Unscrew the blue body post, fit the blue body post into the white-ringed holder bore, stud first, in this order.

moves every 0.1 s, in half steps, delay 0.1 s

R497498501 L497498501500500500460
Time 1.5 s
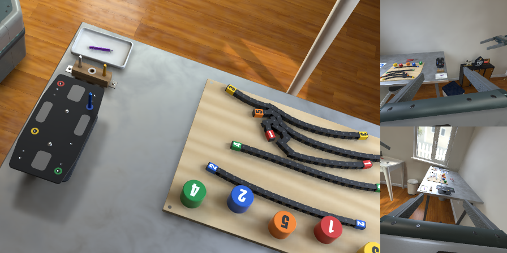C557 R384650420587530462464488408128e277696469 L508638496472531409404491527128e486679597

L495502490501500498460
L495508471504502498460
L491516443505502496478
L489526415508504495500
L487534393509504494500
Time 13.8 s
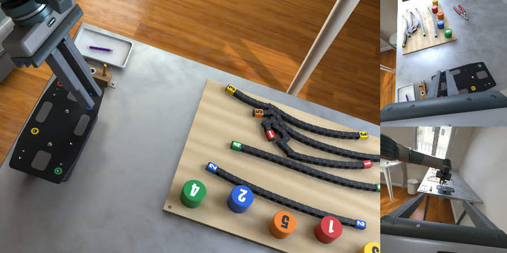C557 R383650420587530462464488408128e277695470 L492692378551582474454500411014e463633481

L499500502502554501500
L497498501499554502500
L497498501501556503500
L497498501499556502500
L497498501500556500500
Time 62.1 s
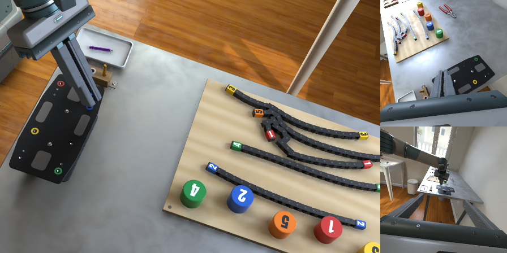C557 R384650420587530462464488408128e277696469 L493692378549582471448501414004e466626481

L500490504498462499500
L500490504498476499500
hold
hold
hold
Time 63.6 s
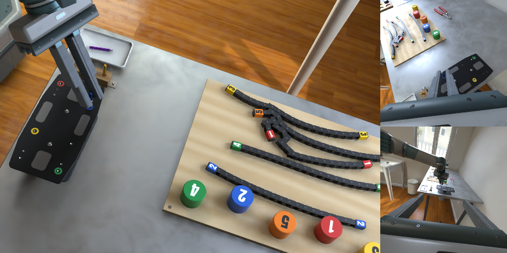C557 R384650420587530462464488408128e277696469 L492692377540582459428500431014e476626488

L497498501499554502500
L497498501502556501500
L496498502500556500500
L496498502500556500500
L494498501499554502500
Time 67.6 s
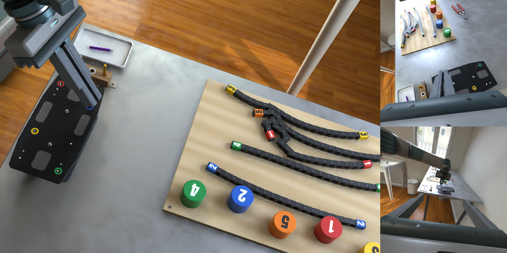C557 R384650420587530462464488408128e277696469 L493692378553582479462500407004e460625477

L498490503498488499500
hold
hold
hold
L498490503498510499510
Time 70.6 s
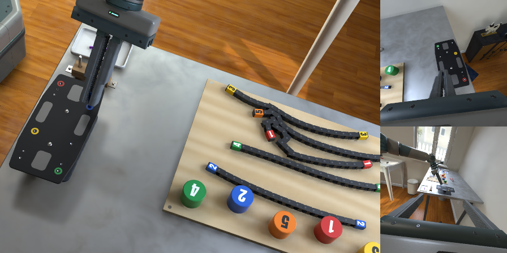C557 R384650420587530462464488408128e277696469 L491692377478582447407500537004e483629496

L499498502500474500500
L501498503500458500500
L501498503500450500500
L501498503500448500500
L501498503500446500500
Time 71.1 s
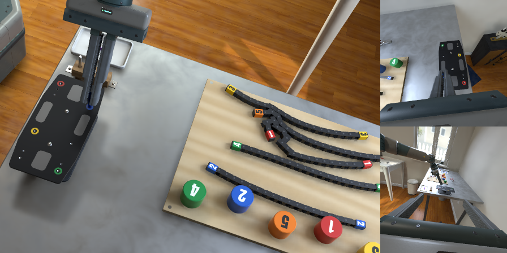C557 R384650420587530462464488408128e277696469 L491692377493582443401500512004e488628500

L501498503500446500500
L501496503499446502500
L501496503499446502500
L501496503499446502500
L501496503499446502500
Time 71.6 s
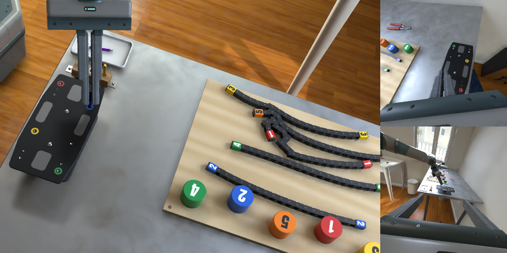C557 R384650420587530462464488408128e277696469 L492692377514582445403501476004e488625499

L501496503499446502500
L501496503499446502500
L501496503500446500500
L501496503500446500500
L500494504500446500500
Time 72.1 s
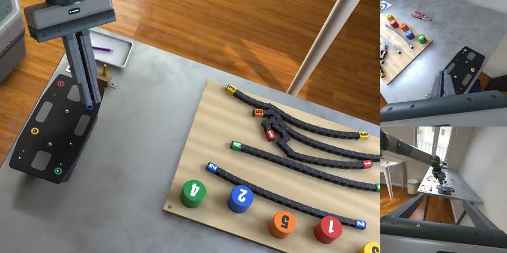C557 R384650420587530462464488408128e277696469 L492692377535582455421501439004e481625493

L500494504497446501500
L500494504497446501500
L500492504498446499500
L500492504498446499500
L500492504498448499500
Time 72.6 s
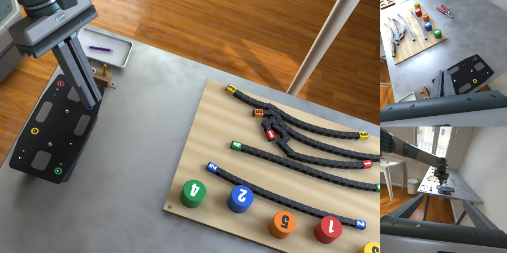C557 R384650420587530462464488408128e277696469 L493692378549582471448501414004e469625483

L500492504498454499500
L500490504498462499500
L498490503498476499500
hold
hold
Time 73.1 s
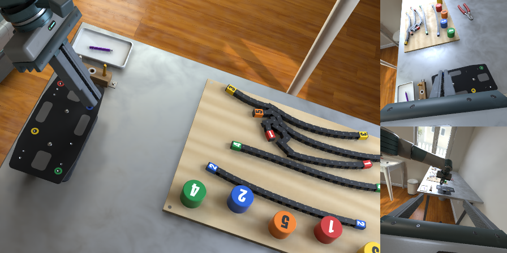C557 R384650419587530462464488408128e277696469 L493692378554582482467501406004e457625476

hold
L498490503498500499500
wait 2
L499490502498508499510
L497492501498520499500
L498498503500534500500
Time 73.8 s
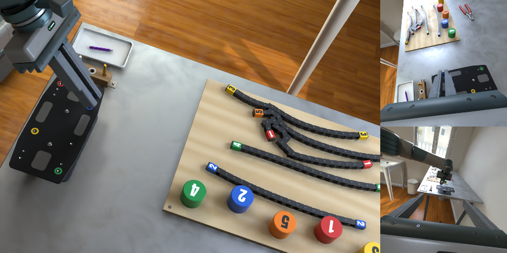C557 R383650420587530462464488408128e277696469 L493691378554582480466500406014e459624477

L498504503500544500500
L499504502500550500500
L496502502499554502500
L496500502501554503500e563496546
L496498502501554503500
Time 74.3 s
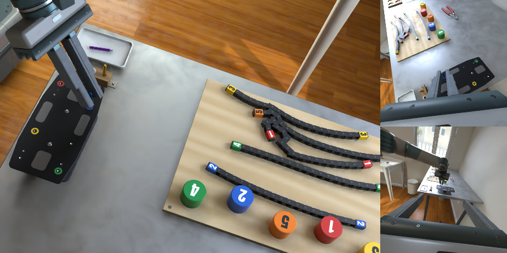C557 R384650420587530462464488408128e277696469 L492692377544582463436500423014e474625486

L497498501500554500500
L497500501500554500500
L497500501500556500500
L496498502499556502500
L496498502499556502500
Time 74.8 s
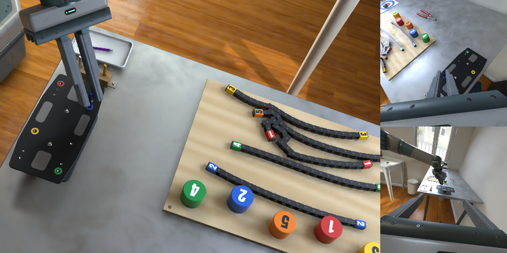C557 R384650420587530462464488408128e277696469 L492692377530582451414501448014e484624495

L494498501499554502500
L497496501500554500500
L497496501500554500500
L496498502500554500500
L494498501499554502500
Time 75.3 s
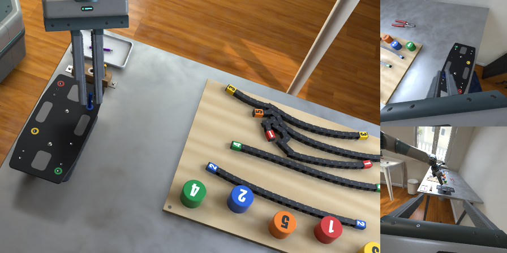C557 R384650420587530462464488408128e277696469 L492692377510582444402500483014e488625500

L496498502499556502500
L496498502500556500500
L496498502498556499500
L493498503498554499500
L493498503498548499500
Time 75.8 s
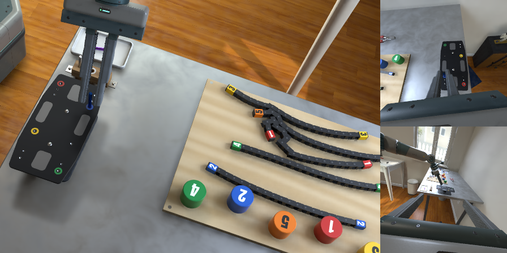C557 R384650420587530462464488408128e277696469 L491692377486582445403500523014e486628499

L496496502500538500485
L496496502500516500500
L496496502500494500500
L499496502498472499500
L501496503498458499500
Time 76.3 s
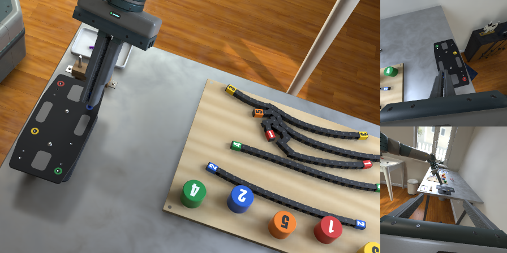C557 R384650420587530462464488408128e277696469 L491692377481582446405500532004e484629497

L502496501498450499500
L502496501500448500500
L502496501499446502500
L501496503499446502500
L501496503499446502500
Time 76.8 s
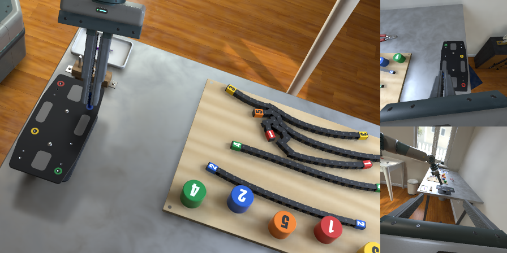C557 R384650420587530462464488408128e277696469 L491692377499582443400500501004e489626500

L501496503499446502500
L501496503499446502500
L501496503500446500500
L501494503500446500500
L501494503500446500500
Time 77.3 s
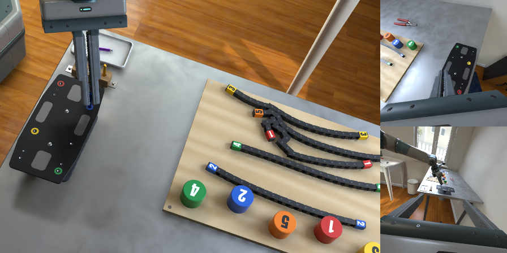C557 R384650420587530462464488408128e277696469 L492692377520582447406500465004e486624497

L501494503497446501500
L501494503497446501500
L501494503497446501500
L501492503498446499500
L500492504498446499500
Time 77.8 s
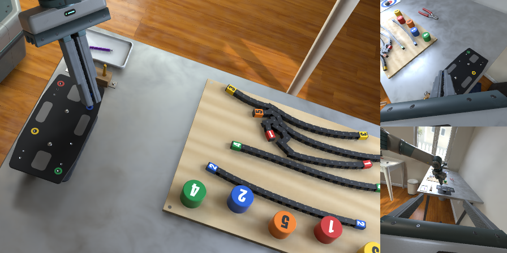C557 R384650420587530462464488408128e277696469 L492692377538582458425500434004e477624489

L500492504498446499500
L500490504498446499500
L500490504498446499500
L500490504498454499500
L500490504498462499500
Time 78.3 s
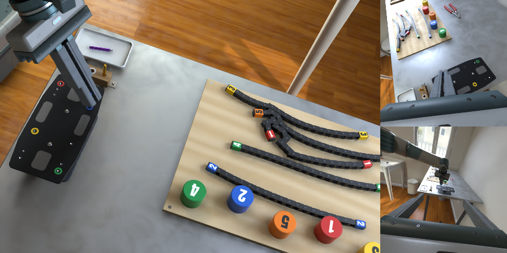C557 R384650420587530462464488408128e277696469 L493692378551582475455501411004e463624479

L498490503498476499500
hold
hold
hold
hold
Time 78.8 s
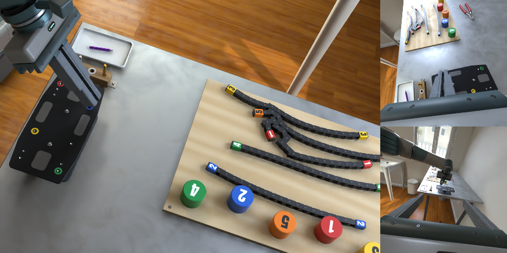C557 R384650420587530462464488408128e277696469 L493692378554582482467501405004e457624475

hold
L499490502498510499510
L499490502498520499500
L498496503498534499500
L498504503500544500500
L499504502500550500500
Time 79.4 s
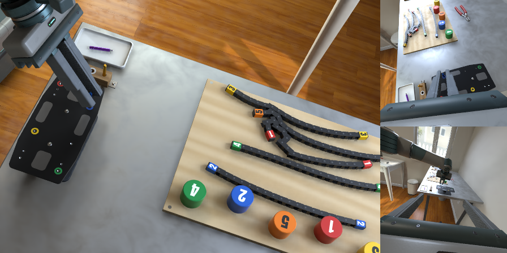C557 R383650420587530462464488408128e277696469 L493691378552582476457500410014e465624480

L497500501500554500500
L497500501499554502500
L496498502499554502500e560496547
L496500502501554503500
L496498502500554500500
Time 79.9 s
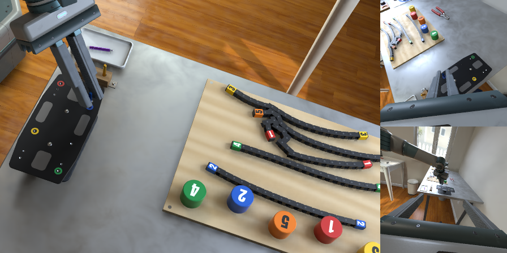C557 R384650420587530462464488408128e277696469 L492692377539582457426500433014e479623490

L496498502500556500500
L497498501500556500500
L497498501499556502500
L496498500499554502500
L496498502499554502500
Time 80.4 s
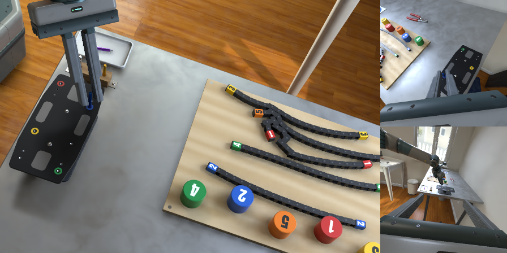C557 R384650420587530462464488408128e277696469 L492692377520582446406500465014e487623498

L496498502500554500500
L496498502500554500500
L494498501500556500500
L496496502500556500500
L496498502500556500500
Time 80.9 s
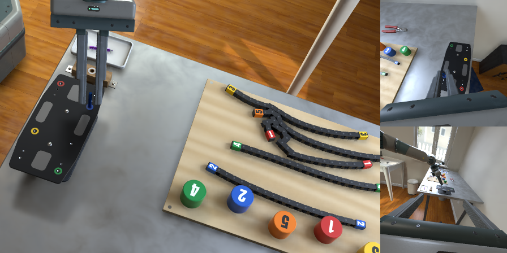C557 R384650420587530462464488408128e277696469 L491692377499582443400500501014e489626500

L496498502500554500500
L493498503499554502500
L493496503497548501500
L493498503498538499485
L496498502498516499500
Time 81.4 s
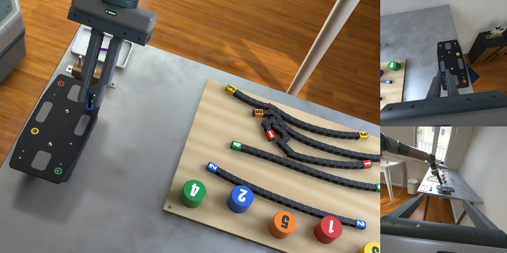C557 R384650420587530462464488408128e277696469 L491692377481582446405499532014e484628496

L499498502500494500500
L499498502500472500500
L501498503500458500500
L502498501500450500500
L502498501500448500500
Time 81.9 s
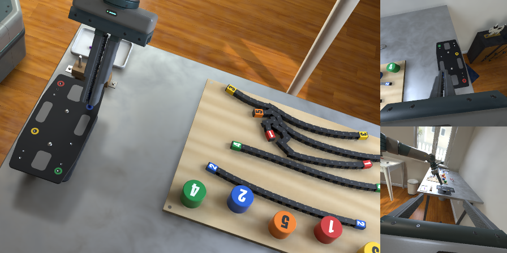C557 R384650420587530462464488408128e277696469 L491692377487582444403500523004e487627499

L502498501500446500500
L501498503500446500500
L501498503499446502500
L501498503499446502500
L501498503499446502500
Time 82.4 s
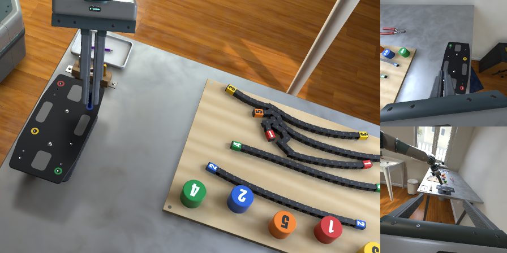C557 R384650420587530462464488408128e277696469 L492692377510582444401500483004e488624500

L501496503500446500500
L501496503500446500500
L501496503499446502500
L501496503499446502500
L501496503497446501500
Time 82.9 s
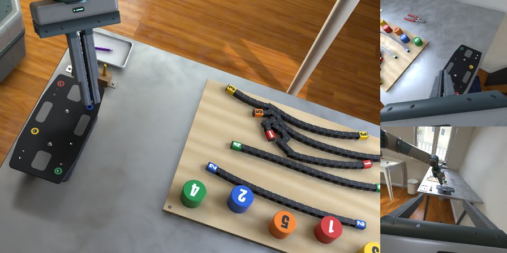C557 R384650420587530462464488408128e277696469 L492692377530582451414500448004e483622494

L501496503498446499500
L501494503498446499500
L501494503500446500500
L501494503500446500500
L500492504497446501500
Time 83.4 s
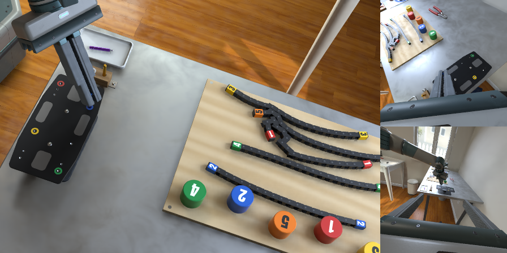C557 R384650420587530462464488408128e277696469 L492692377544582464436501423004e472623485

L500492504497448501500
L500492504498454499500
L500492504498462499500
L498490503498476499500
hold
